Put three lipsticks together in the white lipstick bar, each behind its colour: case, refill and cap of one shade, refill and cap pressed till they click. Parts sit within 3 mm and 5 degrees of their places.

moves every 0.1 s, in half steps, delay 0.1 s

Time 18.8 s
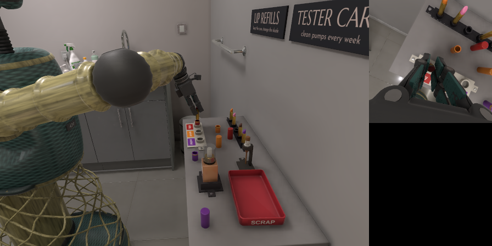C526 R509593479538592509522500403014e469525356

R500514500
R498516500
R498520500e504514501
R500526500e505516503
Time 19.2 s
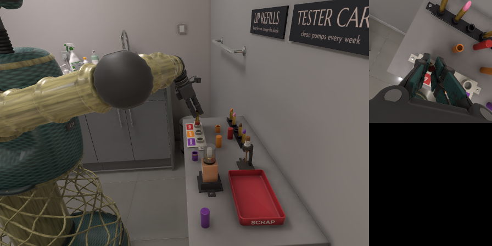C526 R509596479538592509522500403013e469526356

R502530500e504516501
R502530500e505518503
R502528502e505516503
R504530501e505518503
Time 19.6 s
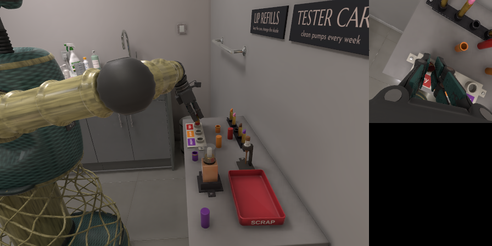C526 R509600479539592509522500403013e470529356

R504536501
hold
hold
R504522501
